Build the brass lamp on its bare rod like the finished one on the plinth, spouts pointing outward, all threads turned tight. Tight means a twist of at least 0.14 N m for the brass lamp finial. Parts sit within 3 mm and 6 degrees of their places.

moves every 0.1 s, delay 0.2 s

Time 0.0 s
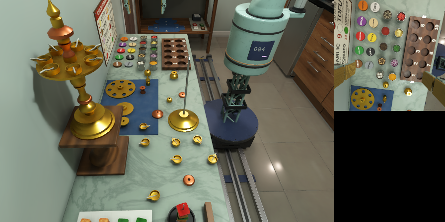C545 R470611561500600500600500502176e536429555

hold
R500500496499500500500
R500499489497500500500
R500499477494499500500
R501498464490499500500
R501498454487499499500
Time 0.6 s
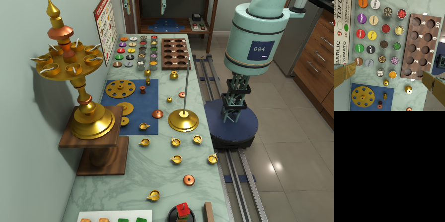C545 R470611557500600497600500502176e537429554

R501497448485499499500
R500497446484499499500
R500497446483499500500
R501498445482498500500
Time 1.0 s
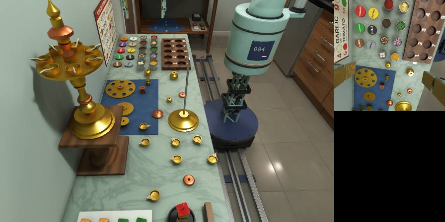C545 R471610534501598478600499504176e535430550

R501498446481498499500
R501497446480499499500
R501497445480499499500
R502498445480499499500
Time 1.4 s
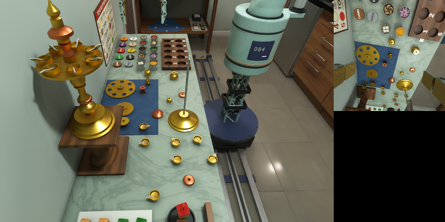C545 R471609511503590457600500506176e531433547

R501498446480499499500
R501498446480499499500
R502498445480499499500
R502499448481500499500
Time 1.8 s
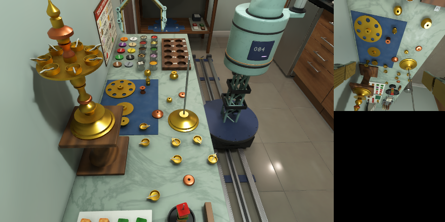C545 R472608490505579438600500508176e526438544

R502498454482500499500
R501498464485500499500
R500499475489500499500
R501500487
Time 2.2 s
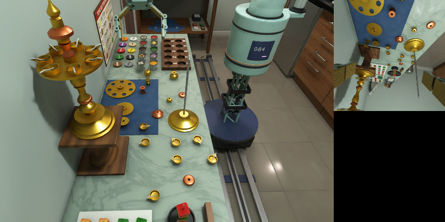C545 R472608467508561421600500510176e515449537

R500500495
hold
hold
R500501500499500500460
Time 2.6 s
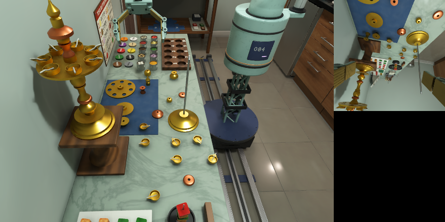C545 R472608463508557418600500510176e512451536

R497506497501500500460
R493514495503500500460
R487525490506499501460
R481535487509499501460
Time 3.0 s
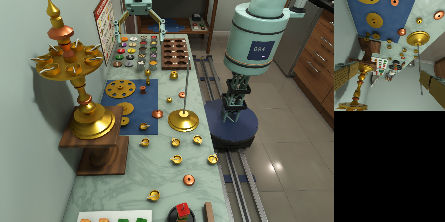C545 R471610462508558419600500510152e511453535

R478542484511500501460
R476544483513500502460
R476545483513500503460
R475546483513501504460
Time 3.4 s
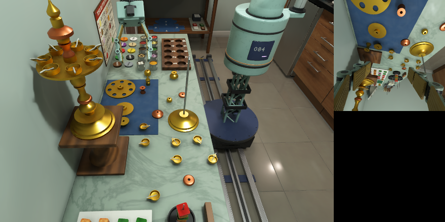C545 R463625457510567427599498512101e506460528

R476546483513501504472
R477545483512501503500
R478543483512501503500
R481540485510501504500
